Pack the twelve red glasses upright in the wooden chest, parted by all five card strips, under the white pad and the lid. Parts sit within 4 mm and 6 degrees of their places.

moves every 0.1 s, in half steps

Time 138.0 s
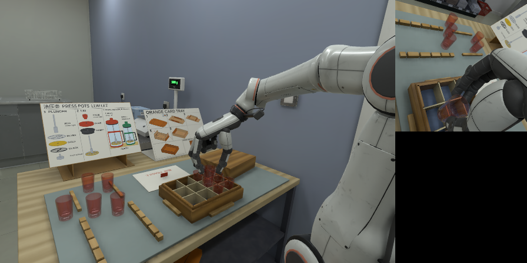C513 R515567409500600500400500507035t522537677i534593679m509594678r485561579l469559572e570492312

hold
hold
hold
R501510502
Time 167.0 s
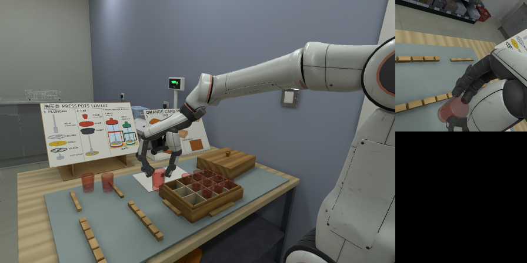C513 R477566396498600500400498507034t522538676i534594678m509594678r486560580l469559572e574492319

R600500514
R599500512
R592500511
R578502510
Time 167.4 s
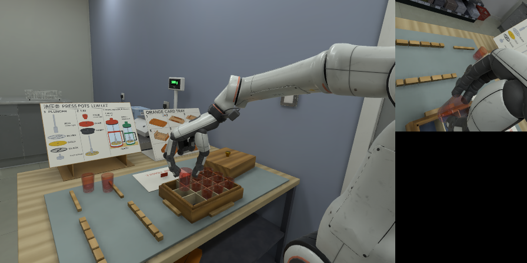C513 R498566399498600500400498507034t522538676i534594678m509594678r486560580l469559572e576493310

R558504508
R535506505
R517506504
hold
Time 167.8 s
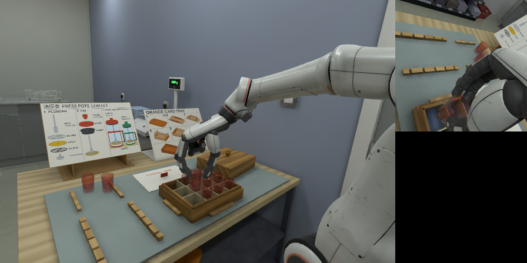C513 R504567400499600500400499507034t522538676i534594678m509594678r486560580l469559572e575494307

hold
hold
hold
hold
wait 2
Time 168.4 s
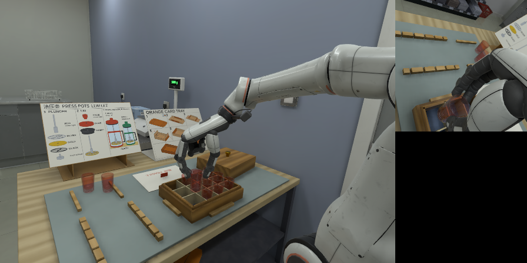C513 R504567400500600500400500507034t522538676i534594678m509594678r486560580l469559572e575494308

R500510500
R498522501
R500538500
R502548499
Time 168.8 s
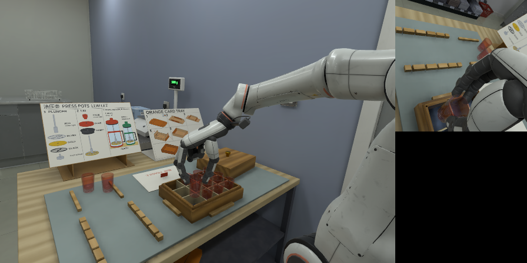C513 R504573400500600500400500506034t522538676i534594678m509594678r486560580l469559572e575493308

R503552501
R501550502
R500538500
R501524497
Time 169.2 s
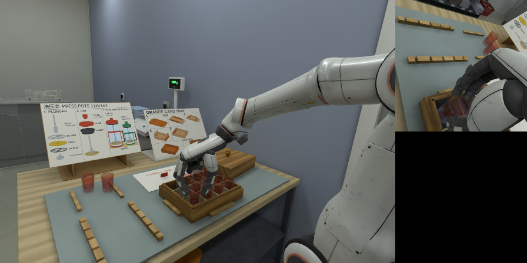C513 R504583400500600499400500507034t522538676i534594678m509594678r486560580l469559572e574493311

R502516499
R500512500
R500506500
hold
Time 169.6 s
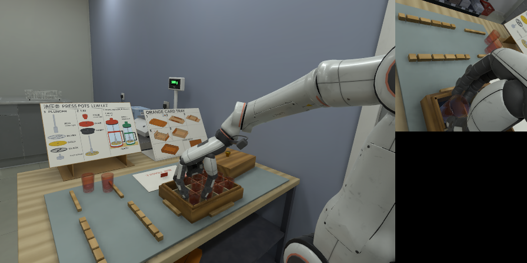C513 R504585400500600500400500506034t522538676i534594678m509594678r486560580l469559572e573493311

hold
Rt500506499i499497499m500497499
R500498500t500499500i500499500m500499500
Ri500501500m500501500
Rt500499500i500502500m500502500
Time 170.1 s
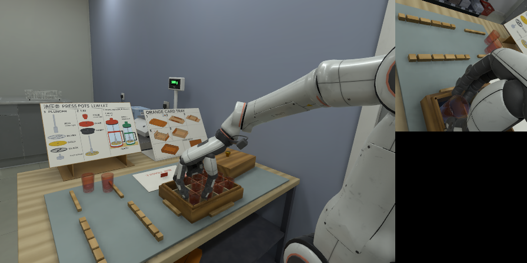C513 R504585400500600500400500507038t522536677i534595678m509595679r486560580l469559572e573493311

Rt500499500i500503500m500503500
Rt500498500i500503500m500503500
Rt500495500i500506500m500506500r500500504l501498504
Rt500496500i500504500r500498505l500498505
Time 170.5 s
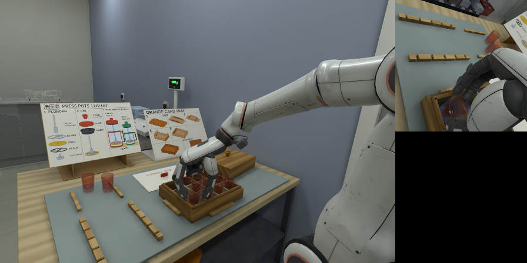C513 R504585400500600500400500506047t521532677i534600678m509600679r486560582l469558574e573493311

Rm500503499r500496506l501498508
R503496501r500498507
R503484501r500499506l500500504
R500468500r500501505l500500502
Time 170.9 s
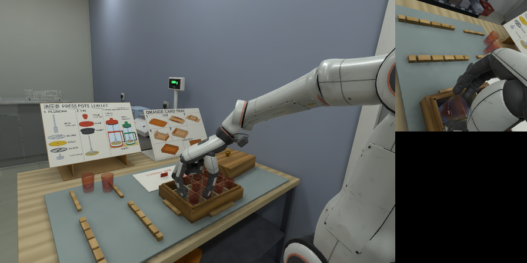C513 R504583400499600500400500507049t521531677i534601678m509602678r486557590l469557581e574493311

R496444502r500500503l500500502
R490426502r500500503l501500502
R473422507500500500500
R453432512500502500500l501499501
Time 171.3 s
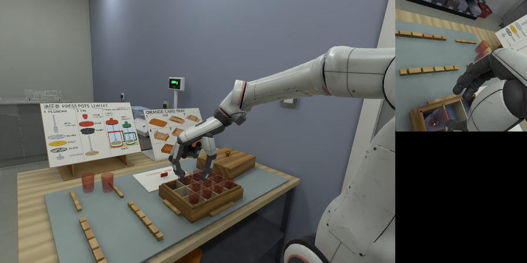C513 R500567401499600500400499507049t521531677i534601678m509602678r486557594l470556584e575493310

R431452517500510500500
R415472519500518500500l500499501
R402488520501518502500
R397496523501516502500
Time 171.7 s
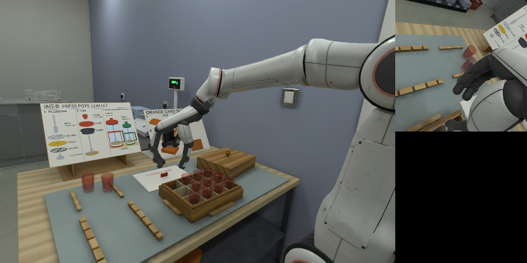C513 R480562405501600500402501518049t521531677i534601678m509602678r486557594l469555585e573492319

R397500523502516504500
R397500523502516504500
R398500522502516504500
R397500523502516504500
